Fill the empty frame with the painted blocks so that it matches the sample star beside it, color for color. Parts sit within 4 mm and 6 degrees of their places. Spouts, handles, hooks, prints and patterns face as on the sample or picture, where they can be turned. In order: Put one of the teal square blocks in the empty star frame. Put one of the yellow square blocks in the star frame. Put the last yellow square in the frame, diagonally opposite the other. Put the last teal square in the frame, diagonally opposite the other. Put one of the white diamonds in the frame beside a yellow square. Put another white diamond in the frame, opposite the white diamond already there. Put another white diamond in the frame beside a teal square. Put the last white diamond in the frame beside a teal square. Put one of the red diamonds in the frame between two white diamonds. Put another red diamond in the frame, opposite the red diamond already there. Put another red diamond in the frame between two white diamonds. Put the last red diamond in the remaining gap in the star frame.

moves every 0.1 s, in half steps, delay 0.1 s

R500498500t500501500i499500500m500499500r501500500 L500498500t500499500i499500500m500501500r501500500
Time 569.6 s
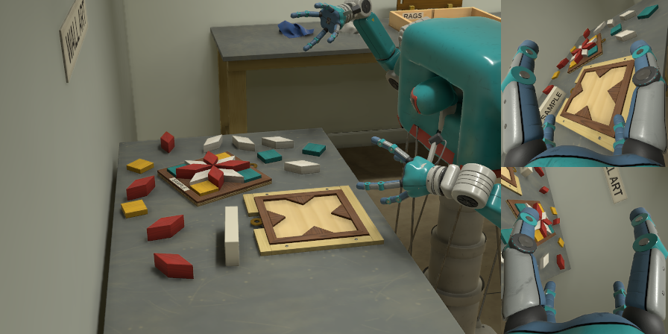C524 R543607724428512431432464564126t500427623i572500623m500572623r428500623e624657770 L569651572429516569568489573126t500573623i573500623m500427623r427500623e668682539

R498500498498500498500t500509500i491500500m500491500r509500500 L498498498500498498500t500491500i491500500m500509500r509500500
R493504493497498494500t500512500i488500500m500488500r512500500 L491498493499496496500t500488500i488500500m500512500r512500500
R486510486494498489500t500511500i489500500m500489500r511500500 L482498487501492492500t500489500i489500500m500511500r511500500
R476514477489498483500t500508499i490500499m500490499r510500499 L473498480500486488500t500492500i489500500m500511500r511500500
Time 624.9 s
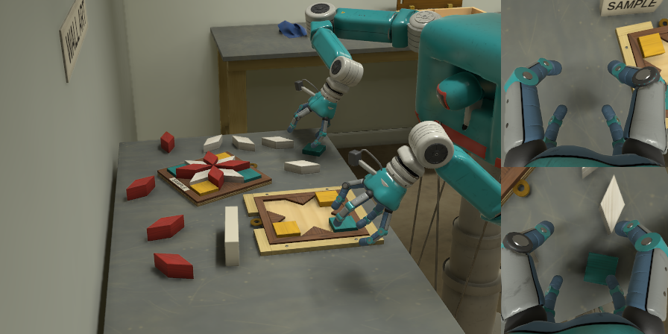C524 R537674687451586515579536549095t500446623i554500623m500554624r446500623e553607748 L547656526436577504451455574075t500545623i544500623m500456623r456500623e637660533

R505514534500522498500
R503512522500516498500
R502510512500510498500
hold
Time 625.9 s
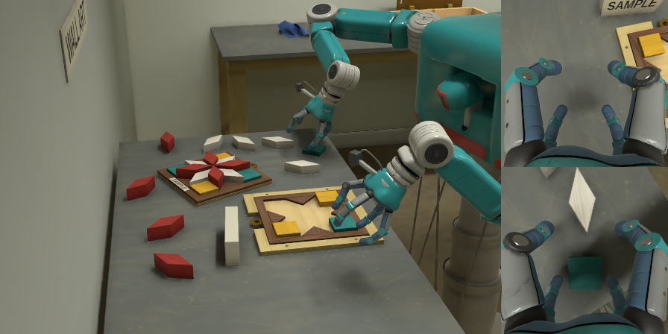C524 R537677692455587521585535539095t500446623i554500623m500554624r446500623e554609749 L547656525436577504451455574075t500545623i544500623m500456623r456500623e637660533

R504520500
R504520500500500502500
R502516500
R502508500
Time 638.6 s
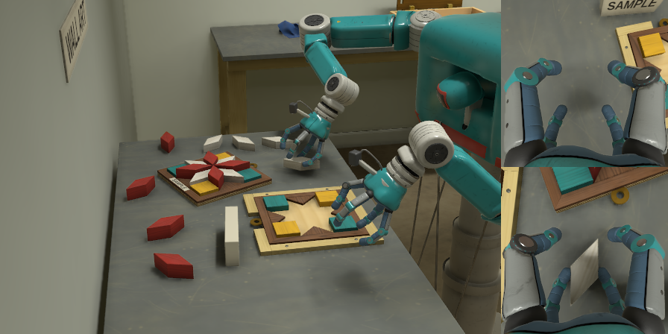C524 R528676652445582485537540584064t500456624i544500623m500533623r467500623e546610727 L547656526436577504451455574075t500545623i544500623m500456623r456500623e637659533

R489472414500476500500
R487480404500476500500
R487484402500474500500
R487488400500474500500
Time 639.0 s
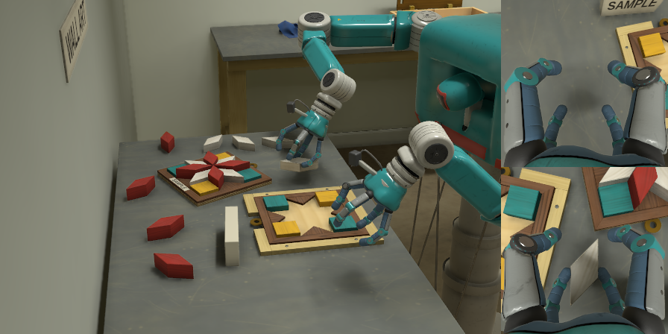C524 R525672633448582476522540589064t500456624i544500623m500533623r467500623e544608713 L547656525436577504451455574075t500545623i544500623m500456623r456500623e637660533

R487492400498474500500
R487494398498474500500
R487496400500474500500
R489496400500474502500e515504423
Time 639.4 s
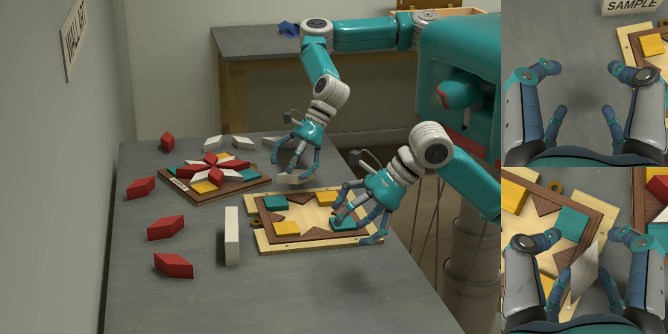C524 R521671611454582466505540591064t500456624i544500623m500533623r467500623e546610697 L546656525436577504451455574075t500545623i544500623m500456623r456500623e637660533

R489498400498474502500e521506419
R489500406498476500500
R489500416500478500500
R490504430500480500500
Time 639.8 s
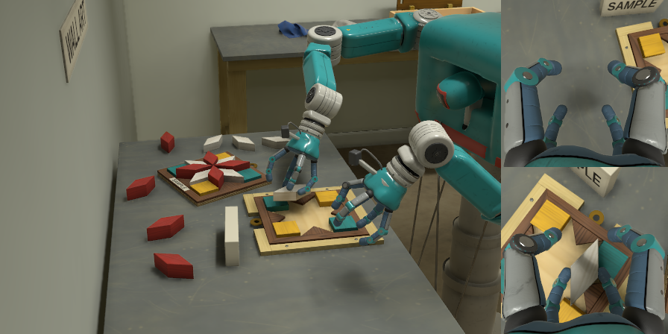C524 R519671589461582458488541591064t500456624i544500623m500533623r467500623e551612680 L547656525436577504451455574075t500545623i544500623m500456623r456500623e637659533

R492506444498484500500
R495508466498490500500
R497508480500494502500
hold
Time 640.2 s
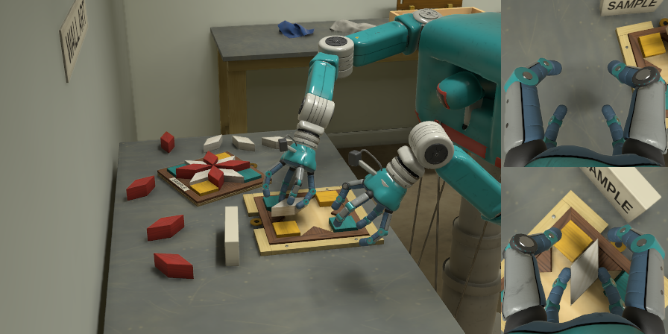C524 R517673579466582454479541589064t500456624i544500623m500533623r467500623e556616671 L547656525436577504451455574075t500545623i544500623m500456623r456500623e637659533

hold
hold
hold
hold
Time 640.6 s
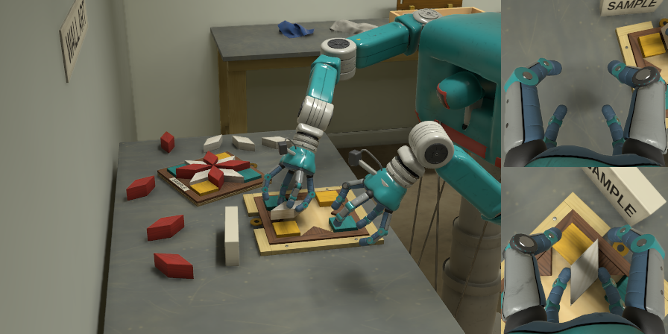C524 R517674578466582454478541589064t500456624i544500623m500533623r467500623e556616671 L547656525436577504451455574075t500545623i544500623m500456623r456500623e637659533

R506498504
R510500506502498500500
R510500508
R510500506
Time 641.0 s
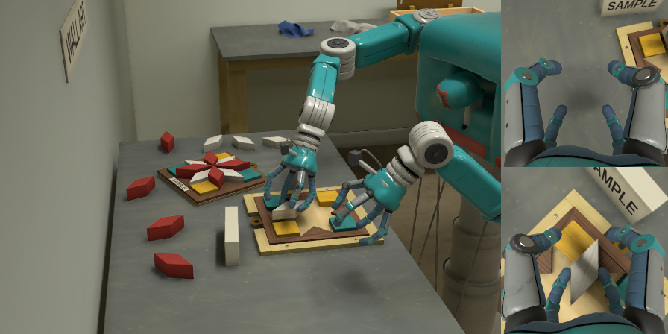C524 R518674579466582454477540589064t500456624i544500623m500533623r467500623e556616672 L547656525436577504451455574075t500545623i544500623m500456623r456500623e637659533

R506502504
R502504502
R502506502
R502510500
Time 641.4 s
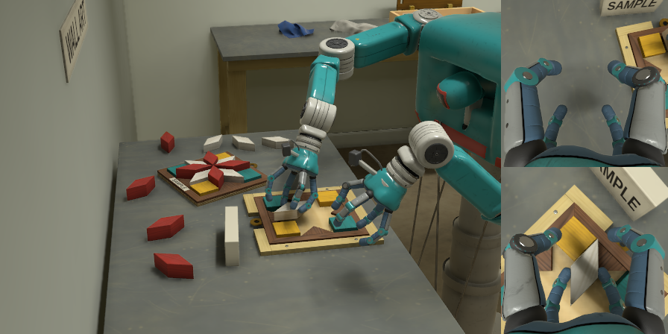C524 R519676579466582454477540589064t500456624i544500623m500533623r467500623e556616672 L547656525436577504451455574075t500545623i544500623m500456623r456500623e637659533

R502512500
R502512500
R498508500
R496506498
